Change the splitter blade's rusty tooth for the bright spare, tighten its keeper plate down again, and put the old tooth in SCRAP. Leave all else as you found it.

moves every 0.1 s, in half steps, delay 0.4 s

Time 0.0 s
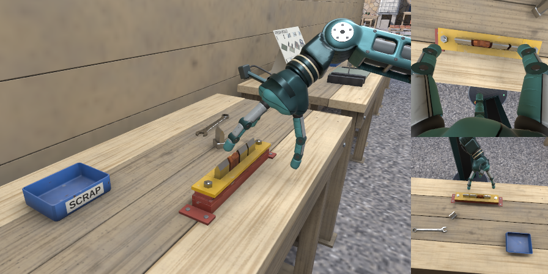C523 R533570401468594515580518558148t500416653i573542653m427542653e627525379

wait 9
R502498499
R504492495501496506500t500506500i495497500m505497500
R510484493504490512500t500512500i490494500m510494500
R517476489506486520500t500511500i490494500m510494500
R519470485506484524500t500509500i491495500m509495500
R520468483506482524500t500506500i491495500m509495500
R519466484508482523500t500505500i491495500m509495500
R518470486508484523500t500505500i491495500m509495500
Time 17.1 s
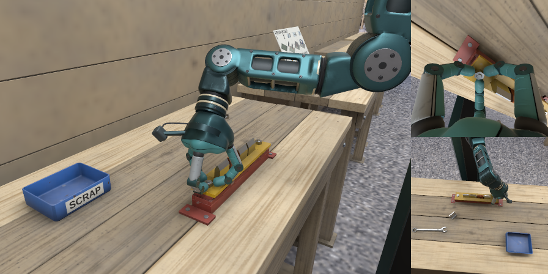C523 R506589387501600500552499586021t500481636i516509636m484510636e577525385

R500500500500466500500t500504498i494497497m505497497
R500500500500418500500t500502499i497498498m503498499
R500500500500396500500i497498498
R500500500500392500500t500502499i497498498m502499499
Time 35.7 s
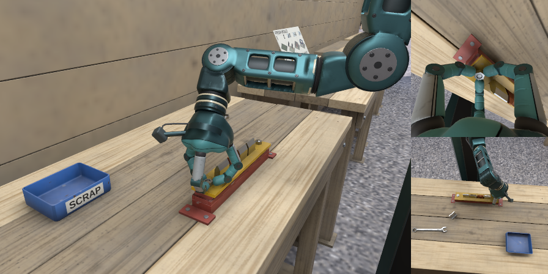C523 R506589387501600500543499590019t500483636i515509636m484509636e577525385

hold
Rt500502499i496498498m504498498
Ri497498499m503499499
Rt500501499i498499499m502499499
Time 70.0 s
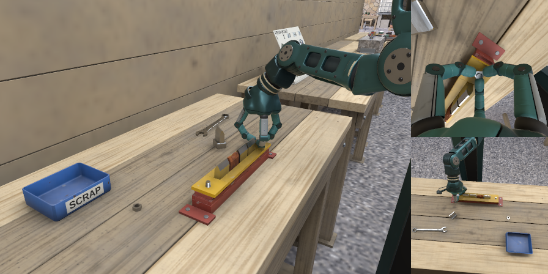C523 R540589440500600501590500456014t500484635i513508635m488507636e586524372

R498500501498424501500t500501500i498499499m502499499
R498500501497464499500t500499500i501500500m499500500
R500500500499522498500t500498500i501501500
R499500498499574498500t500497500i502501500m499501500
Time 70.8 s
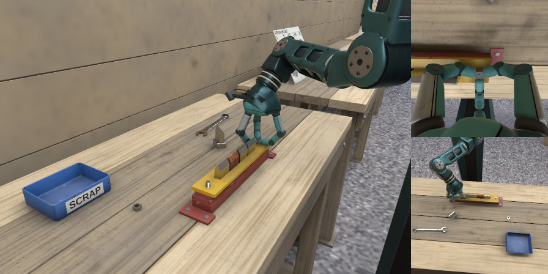C523 R540589440500600500592500540016t500483635i514508635m486508636e579525386

R500500500503576501500t500505497i493496495m507496496
R498500501501542502500
R500500500500496500500t500504498m505497497
R500500500502446499500t500502499i497498499m503498498
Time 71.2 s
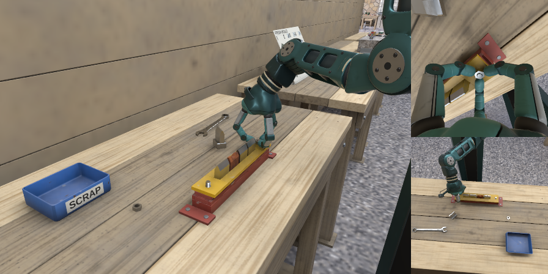C523 R540589440500600499594500465017t500483636i515509636m486508636e583524375

R500500500502412499500
R500500500500398500500
R498500501499392498500i496498498m504498498
R498500501499390498500t500503499
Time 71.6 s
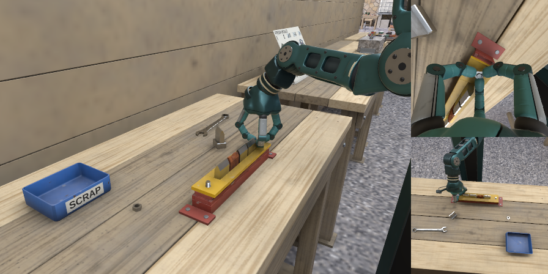C523 R540589440500600500586500450013t500485635i513508635m488507635e586524372

R498500501498406501500t500502499i497498498m503499498
R498500501498444501500t500500499i499500500m501500500
R498500501500492500500t500499500i501500500m499500500
R500500500499550498500t500498500i502501500m499501500
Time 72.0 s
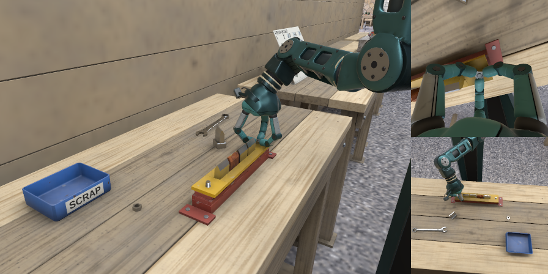C523 R540589440501600501598499522013t500485635i513508635m488507635e581525380

R499500498499592498500t500497500i502501500m499501499
R499500498500606500500t500497500i503502500m498501499
R500500500501604502500t500500501i500500501m500500501
R500500500503600501500t500503500i496498499m503498499
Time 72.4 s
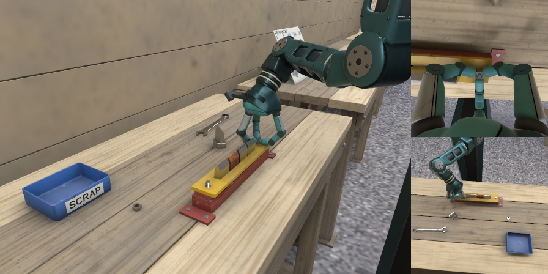C523 R540589440500600501588500547015t500484635i514508636m486508636e579525387

R500500500502590499500t500506498i493496497m506496497
R500500500501560502500t500501501i499499501m501500501
R500500500501522502500t500500501i499500500m501500500
R500500500500470500500t500501499i497498498m503498498
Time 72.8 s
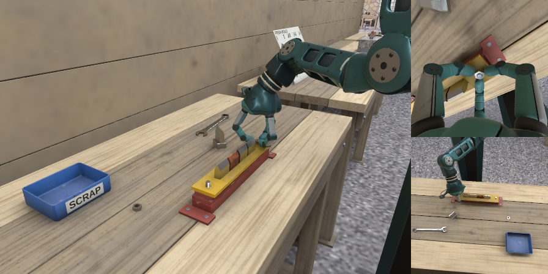C523 R540589440500600500597500474019t500482636i516509636m485509636e583524377

R499500498499426498500t500503498i496498497m505497497
R500500500500404500500m504498497
R498500501500396500500t500504498i495497497m504497498
R498500501500392500500
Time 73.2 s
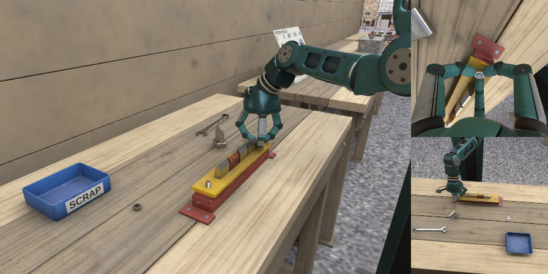C523 R540589440500600500583500445015t500484636i514508636m487508636e586524372

R498498501500394500500t500503499i496498498m503498499
R498498501500424500500t500501499i498499499m501499499
R498500501500464500500t500499500i501500500m500500499
R500500500500522500500t500498500m499500499
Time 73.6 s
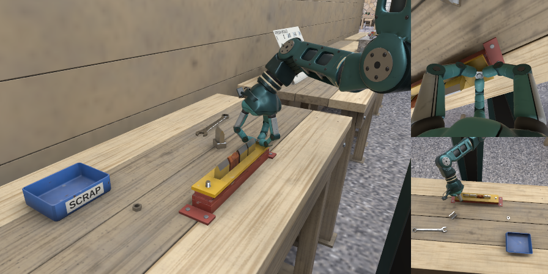C523 R540589440500600501599500512013t500485635i513508636m488507635e582525379

R499500498500574500500t500497500i502501500m499501499
R499500498500602500500t500497500i502501500m498501500
R499500498500608500500t500502501i499500501m499501501
R500500500500604500500t500503500i497499499m502499500
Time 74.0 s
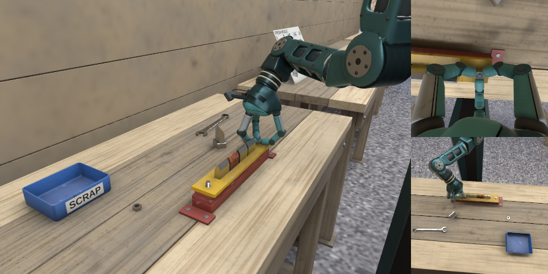C523 R540589440500600501585500552015t500484636i514508636m486508636e578525387

R500500500500598500500t500505498i494497497m505497498
R500500500501576502500t500505497i493496495m507496496
R500500500503544501500
R500500500503518501500i494496497
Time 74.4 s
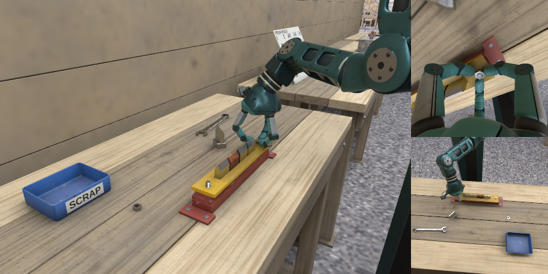C523 R540589440500600500599500483018t500483636i515509637m485509636e582525378

Ri496497498m503498498
Rt500501499i497498499m502499499
Rt500501500i498499499
Rm501499500
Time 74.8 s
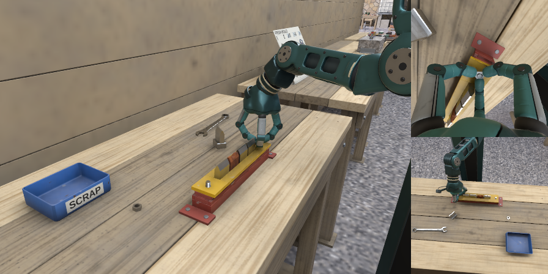C523 R540589440500600500581500441013t500485635i513508635m488507635e586524372

R500500500499478498500t500501500
R502500499499440498500i498499499
R500500500500412500500
R500500500500398500500t500501499i499499499m501499499
R500500500500394500500m500500499
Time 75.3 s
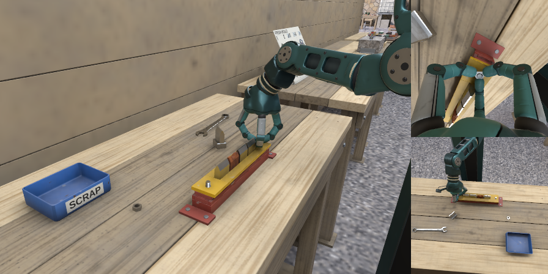C523 R540589440500600501581501442014t500485636i513508636m487507636e587524372

R500500500500392500500i499499500
R500500500500406500500t500501500i499499500
R500500500500442500500t500500501i499500500m501500500
R500500500499492498500t500499500i501500499m500500501
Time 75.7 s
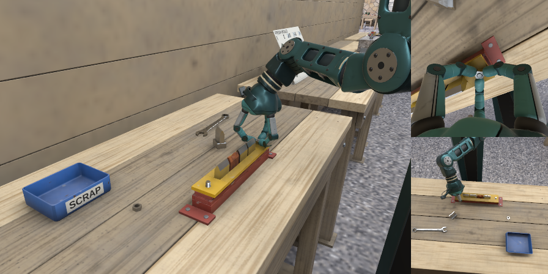C523 R540589440500600501600500502014t500484636i514508636m487507636e582525377

R500500500499550498500t500498500i501501500m499501501
R500500500500592500500t500497500i502501500m498501500
R499500498501608502500t500497500i503502500m498501500
R499500498501606502500t500501500i499499500m501499500
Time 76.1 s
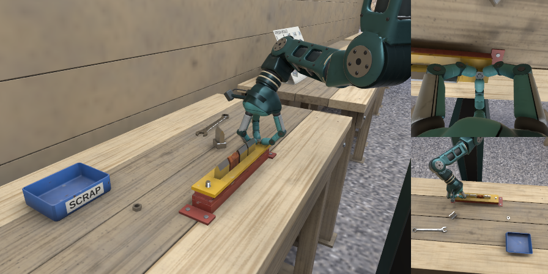C523 R540589440499600501584500554015t500484637i514508637m486508636e579525387

R500500500501600502500t500505498i495497498m504497498
R500500500501590502500t500507497i492496496m507496496
R500498500501560502500i493496496m507496496
R500498500500522500500
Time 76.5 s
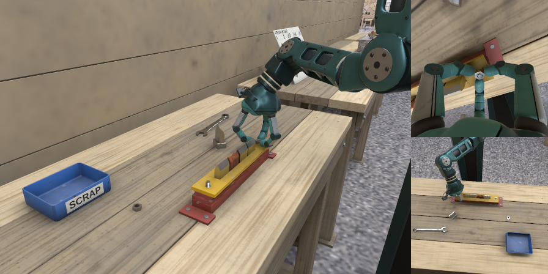C523 R540589440500600500600500492021t500481637i516509636m484509636e582525379

R500500500500470500500t500504498
R500500500502426499500t500502499i497499499m502499499
R500500500502402499500i498499499
R500500500500394500500
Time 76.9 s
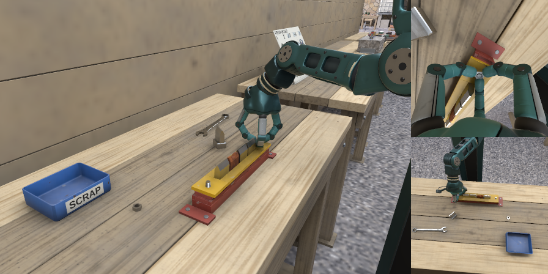C523 R540589440500600500582500442013t500485636i513507636m488507635e586524372

R500500500498392501500t500501499m501499499
R500500500500394500500i498499499
R500498500500424500500i499500500m501500500
R499500498499464498500t500500501i501500500m501500500
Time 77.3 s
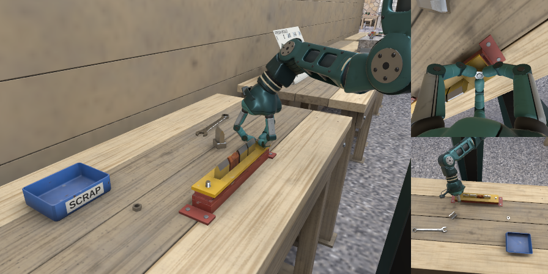C523 R540589440500600501600500492014t500485636i513508636m487507635e583524376

R500500500499522498500t500499500m499500500
R500500500498574501500t500498500i502501500m498501500
R500500500498602501500t500497500i502501500
R499500498500608500500t500501500i499499500
